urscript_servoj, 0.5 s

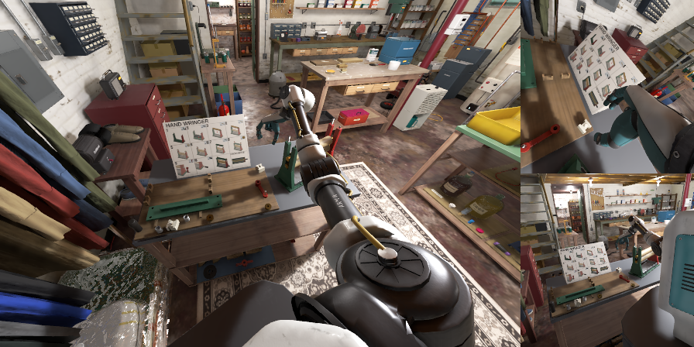R joints 56 37 60 54 -90 -31, 596 -466 226, -1 17 -99, 93 37 5, 57, tips 15 10 125, 24 83 126, 7 83 125, -10 40 66, -21 39 59. Torso joints 346. Base. Head -35 43. Camera 74 -60 674, 57 -41 -71, -57 -82 1
servoj([0.9742, 0.6406, 1.0474, 0.9472, -1.5665, -0.5392])
rq_move(103)
set_thumb([0.015, 0.010, 0.125])
set_index([0.024, 0.083, 0.126])
set_middle([0.007, 0.083, 0.125])
set_ring([-0.010, 0.040, 0.066])
set_little([-0.021, 0.039, 0.059])
set_torso([0.346])
set_base([0.000, 0.000, 0.0000])
set_head([-0.6068, 0.7585])

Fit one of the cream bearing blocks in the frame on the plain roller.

servoj([0.9301, 0.4282, 1.1435, 0.8882, -1.6524, -0.5357])
rq_move(102)
set_middle([0.007, 0.083, 0.126])
set_ring([-0.010, 0.040, 0.065])
set_head([-0.6057, 0.7588])
